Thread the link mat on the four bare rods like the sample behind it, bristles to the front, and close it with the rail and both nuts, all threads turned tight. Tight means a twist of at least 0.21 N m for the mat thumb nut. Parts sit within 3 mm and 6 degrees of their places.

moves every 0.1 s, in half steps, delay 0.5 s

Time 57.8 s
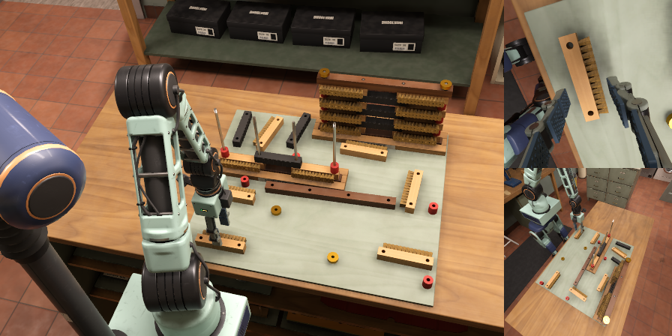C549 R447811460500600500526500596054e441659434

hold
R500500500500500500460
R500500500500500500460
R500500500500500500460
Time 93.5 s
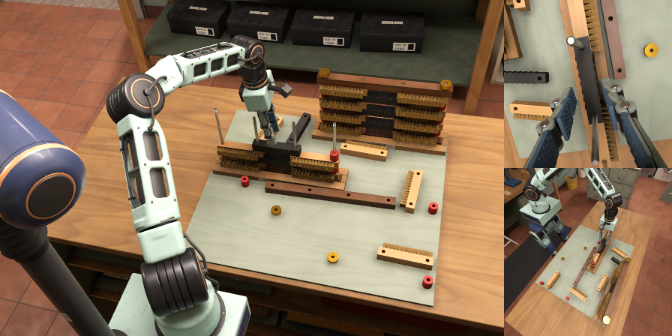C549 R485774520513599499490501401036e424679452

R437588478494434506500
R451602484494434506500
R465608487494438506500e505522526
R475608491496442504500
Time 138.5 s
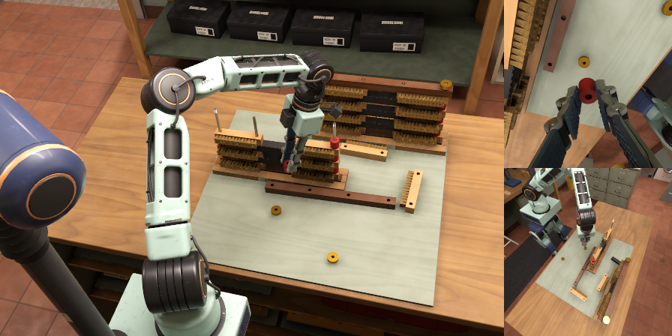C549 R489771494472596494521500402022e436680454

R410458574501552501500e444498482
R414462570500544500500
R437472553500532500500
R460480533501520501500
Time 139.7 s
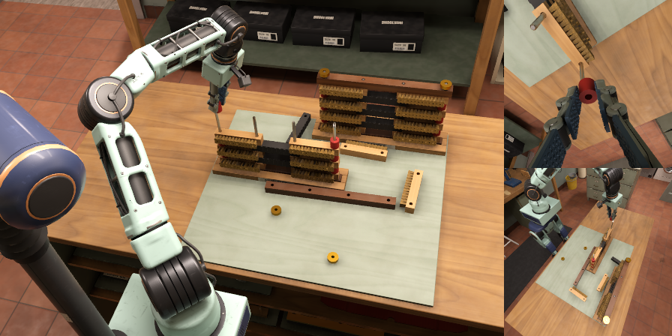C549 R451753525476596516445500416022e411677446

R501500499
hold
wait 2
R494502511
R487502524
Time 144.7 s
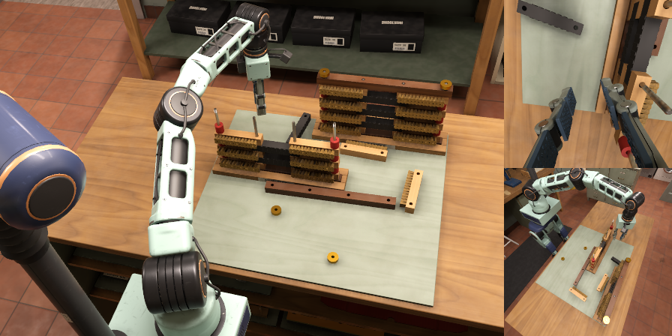C549 R481778546501600500529500404038e438708467

R553554529517450489500e517516503
R537538520513470493500
R518518510507486496500
hold
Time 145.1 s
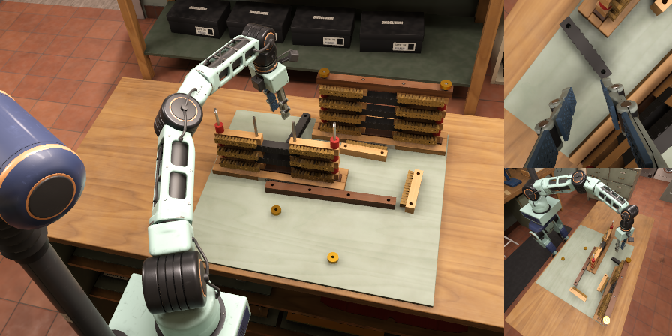C549 R494792553513598516575500434038e437712468

hold
hold
hold
R500520497
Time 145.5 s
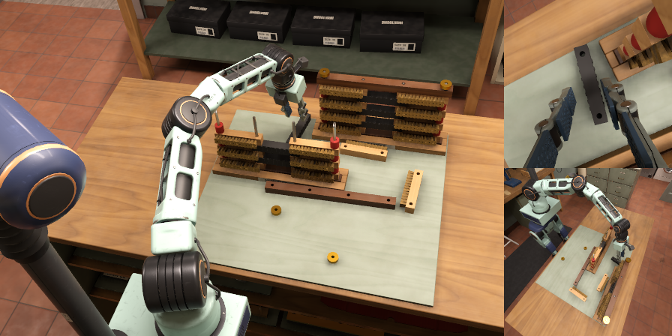C549 R503801557514595527590500456038e441715469

R500542497
R501562499
R501564499
R500552497
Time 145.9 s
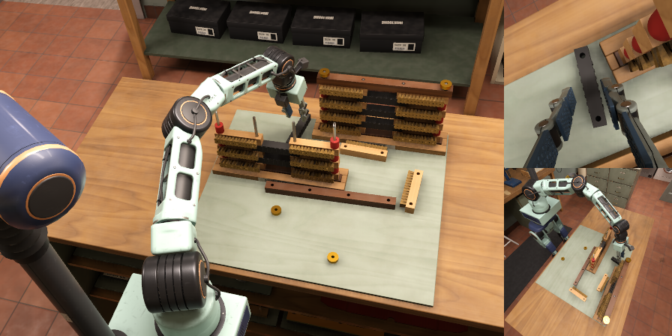C549 R503801557514595528590500456038e441715469

R500530500
R500514500
hold
hold
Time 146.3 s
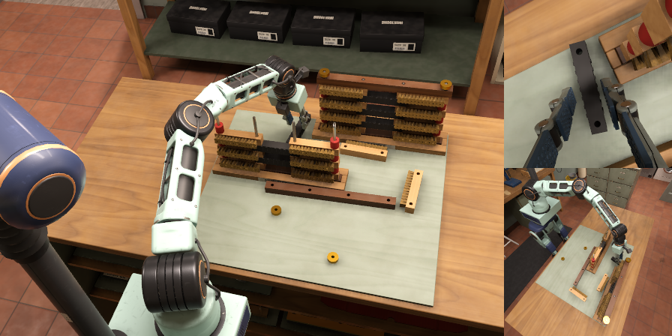C549 R503814557514595527590500456038e442720470

hold
hold
R500500500500500500462
hold
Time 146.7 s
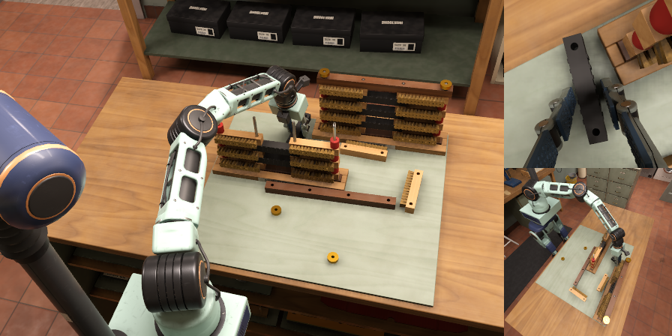C549 R503817557514595528590500456038e442723470

hold
hold
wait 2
R500488500
R500470500
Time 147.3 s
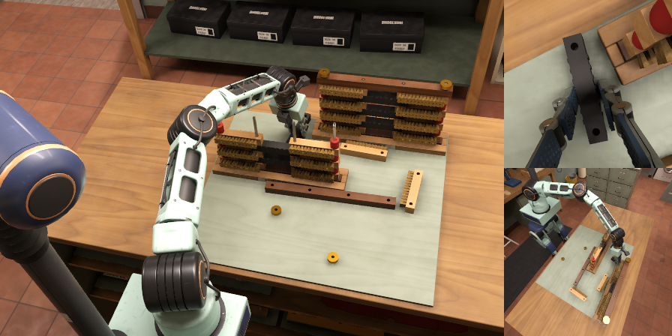C549 R503817557514595528590500456024e442722470

R499438499
R497404494e482448493
R493382484500508500500e469436488
R486378472500520500500e455428482
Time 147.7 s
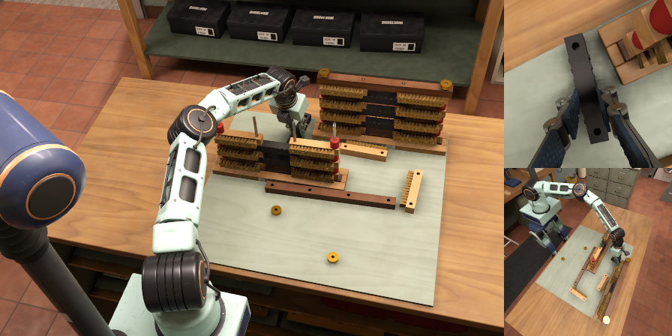C549 R503816557514595528590500456023e442722470

R482384459497538500500e444434477
R475388446497560500500e431446475
R474398439497574500500e427464474
R473406437499580499500
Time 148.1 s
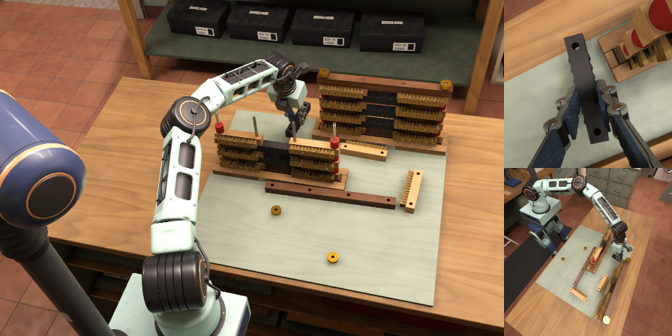C549 R502794554515595528588500452023e438711468

R473412437499580499500
R473416435499580501500
R467432423499580501500e459494484
R459460409499578499500
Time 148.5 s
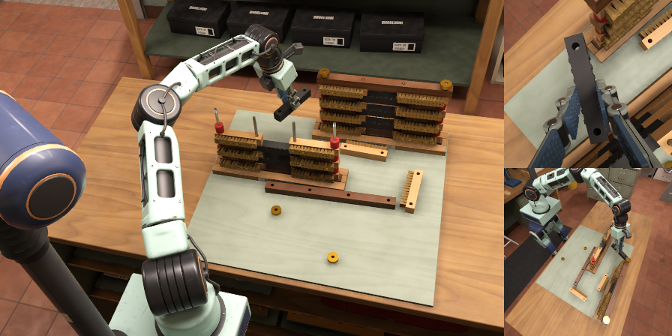C549 R497773544524595520564500423023e424698463

R459490417499562499500
R471512439497540500500
R486520463497522500500
hold
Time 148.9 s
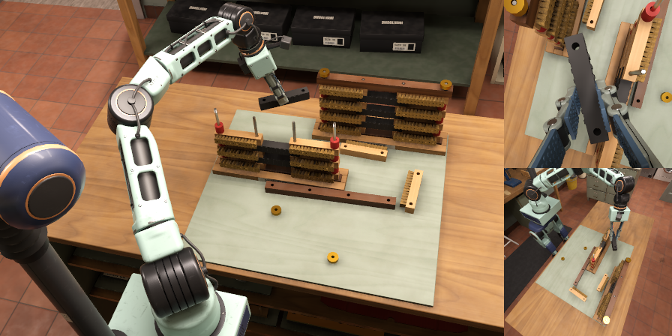C549 R491756530530595504510501400023e414694458

hold
R500500500
hold
R500500506500502500500
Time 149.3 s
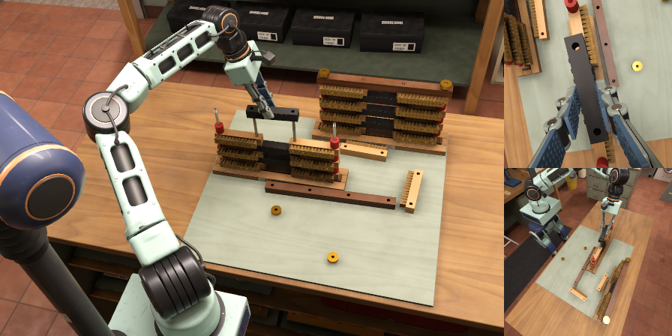C549 R484756516530595493478500403023e404695454

R503500514500504500500
R504502518500504500500
R501504518
R501508513
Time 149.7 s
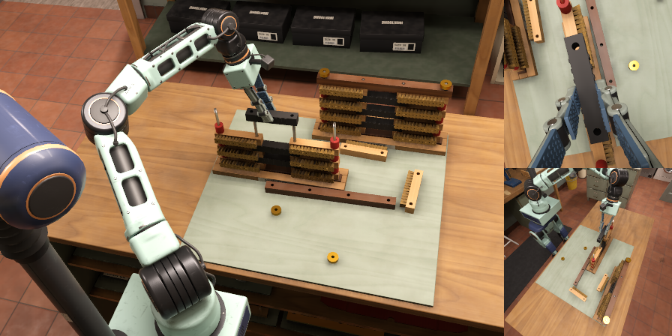C549 R484756516530595493477500403023e404695455

R500512506
R501516501
R500516500
R500512500
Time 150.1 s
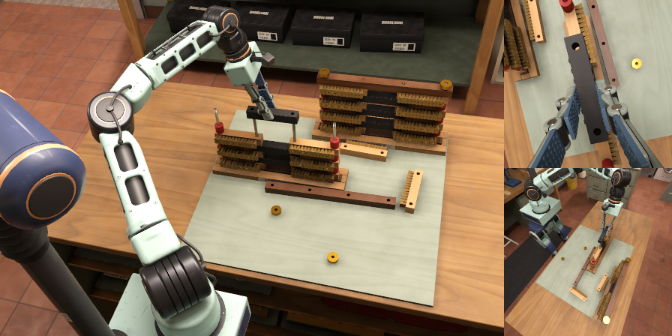C549 R485757519530595492474499403023e407697457

hold
hold
R499500499
hold
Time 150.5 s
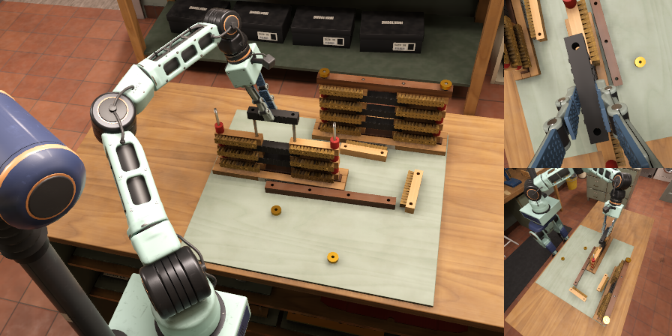C549 R485760520530595492475500403023e407698457

R500506500
R501516501e496516504
R500536500
R500558500
R500562500
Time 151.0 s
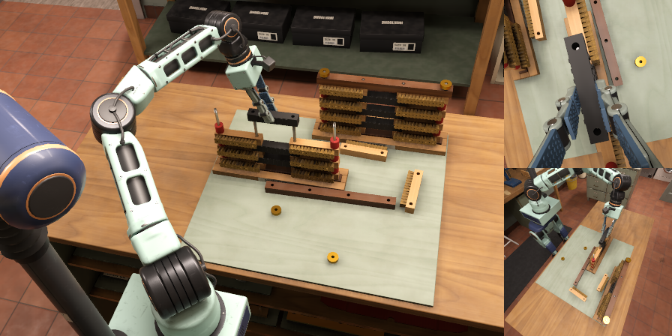C549 R485761520530595492475500403023e407698457

R500552500
R497536500
R499524499
R500514500500500500513
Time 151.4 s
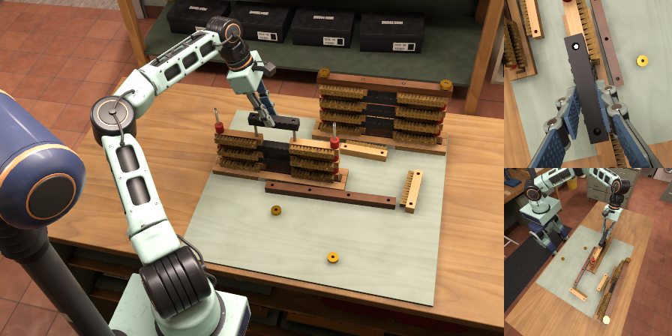C549 R485771520530595492474500403023e405702458

hold
hold
hold
hold
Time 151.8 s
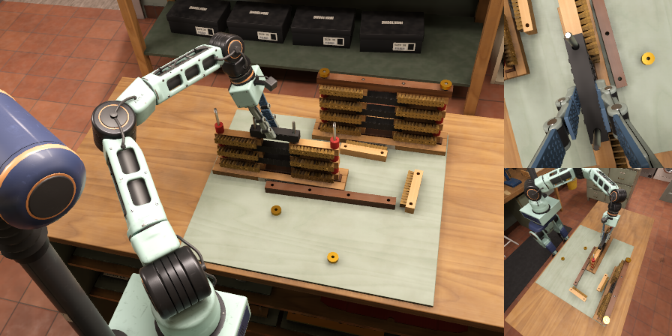C549 R485778520530595492475500403023e404706459

hold
R501480499
R507458499e507486499
R535438491e523474500
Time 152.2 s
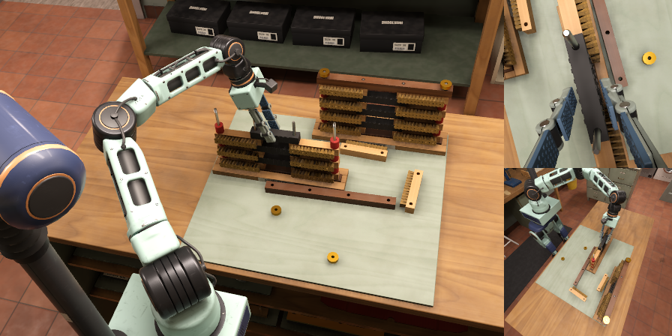C549 R485778520530595492475500403036e404706459

R567430480e540466503
R597436470e556468509
R609450466500500500518e568472512
R615460466e573478512
R618466466500498500500e578484511
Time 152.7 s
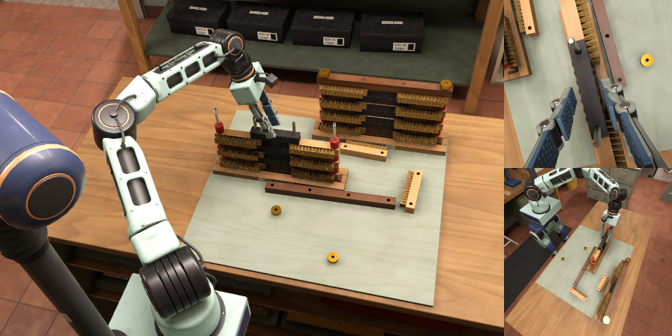C549 R488770519530595492475500403036e407703459

R618480466500490500500
R618498466501478501500
R611526468501456504500
R605548470500434506500e576482493
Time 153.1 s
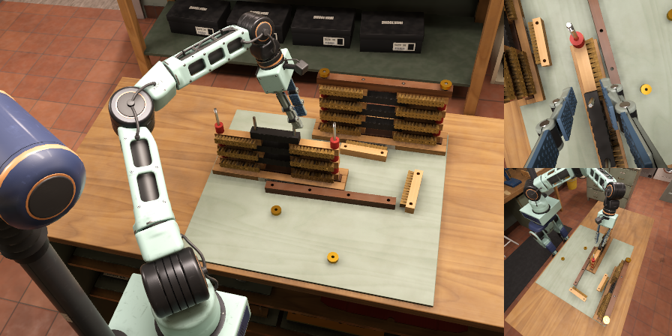C549 R510759512530595492475500403043e421696461

R591562476500424506500e578488491
R581570477498422507500e588492487
R575572477498422507500e598502486
R575572480498420507500e605516482
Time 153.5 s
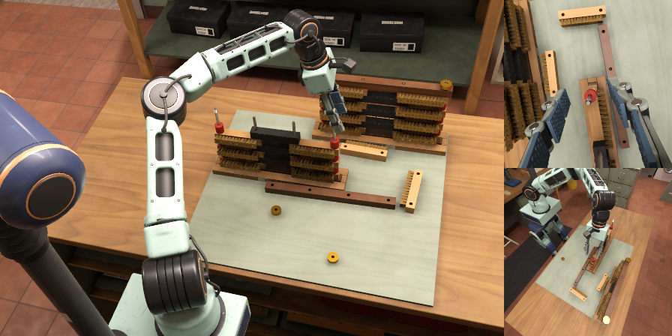C549 R536758504528596497493499400054e439692461

R577574478496420507500e613536479
R580578476494422506500
R578584477494432503500
R572584480496444501500
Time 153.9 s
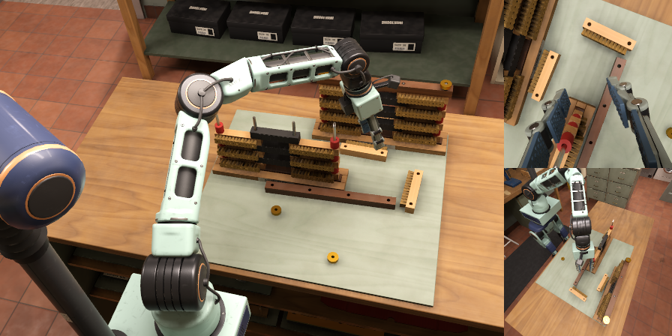C549 R556775498519598512554500416054e458691459

R545572486499468501500
R521552493
R504524501
R499508501
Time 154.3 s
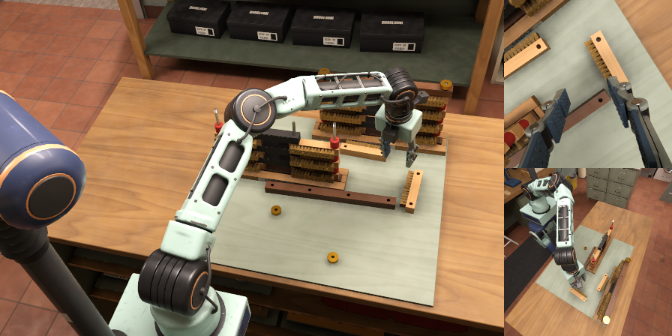C549 R571790493508599514588500452054e484702453

hold
hold
hold
hold
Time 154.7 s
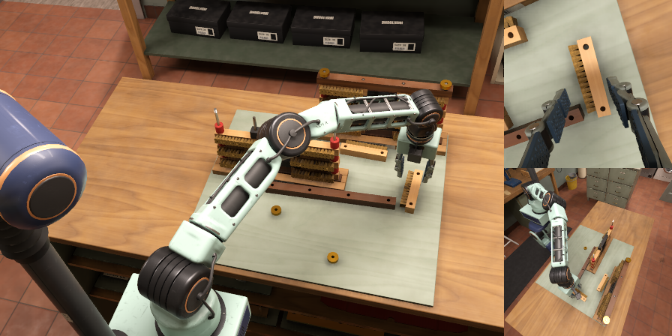C549 R578801491505599515594500465054e494711450

R503520497500498500500
R504542496
R506560497500498500500
R503564500e508542503
R500550500
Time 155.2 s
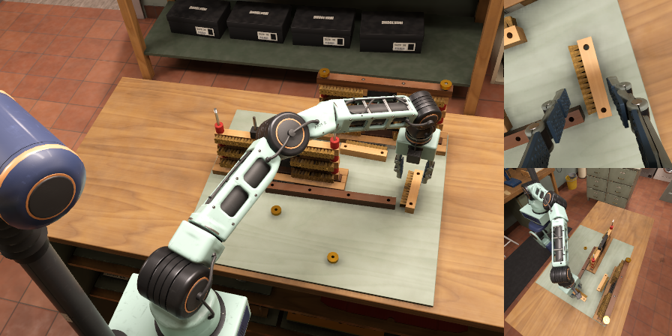C549 R578801491505599515593500465054e493711450

R500530500
R500512500
hold
hold
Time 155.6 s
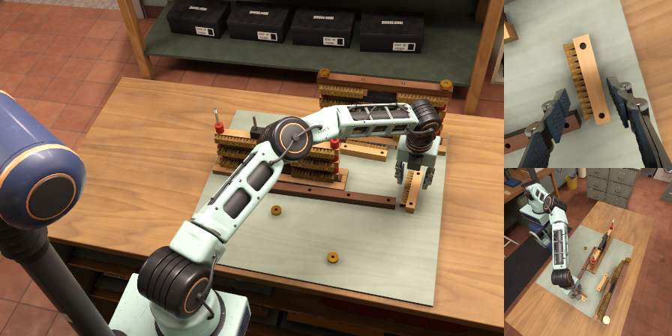C549 R578811491505599515594500466054e496718450

hold
hold
hold
R500500500500500500460
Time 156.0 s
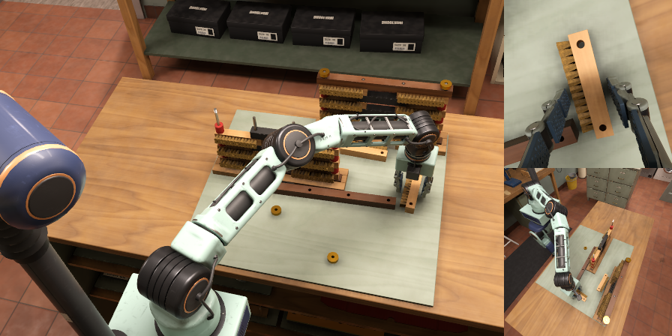C549 R579817491505599515594500466054e496720450

R500500500500500500460
R500500500500500500460
R500500500500500500460
R500500500500500500490
R500500500500500500490
R500490500500500500490
R500472500
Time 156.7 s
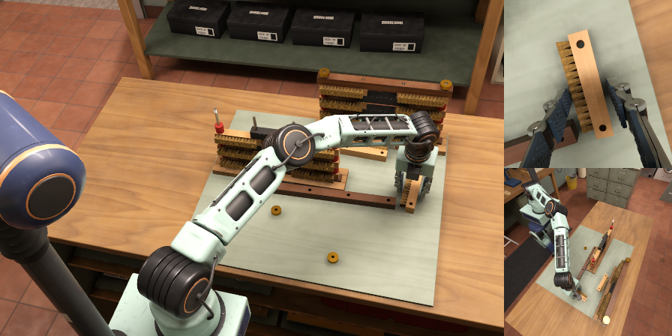C549 R578817491505599515594500466041e496720450

R500440500500484500500
R500408500500460500500
R494390500500440500500
R483394497499428501500
